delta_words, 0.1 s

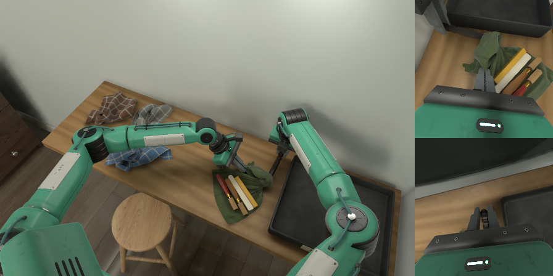R 281 880 588, 7 99 11, 87 -1 -48, 18. L 130 889 526, 64 74 -23, -42 8 -90, 2. Base. Camera 927, 0 80 60, 100 0 0

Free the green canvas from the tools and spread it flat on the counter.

R left 1 down 9 tipnear 2 ccw 1 tipleft 1 close 10 L right 0 close 2 B500500500
